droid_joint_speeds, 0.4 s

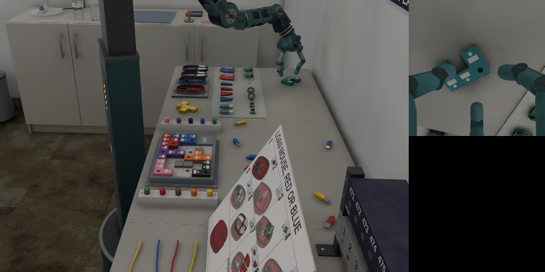R joints -19 32 58 -33 -65 -124, 588 119 55, 0 -1 -100, -87 50 0, 61, tips 0 -39 153, 34 19 152, -34 19 153. Torso joints 756. Base. Camera -278 -1464 687, 27 84 -47, 95 -30 0

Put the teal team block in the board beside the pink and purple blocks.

[-0.01, 0.03, -0.21, -0.05, 0.14, 0.11, 0.59, 0.000, 0.000, 0.000, 0.000, 0.000, 0.000, 0.000, 0.000, 0.000, 0.000, 0.000, 0.000, 0.000]
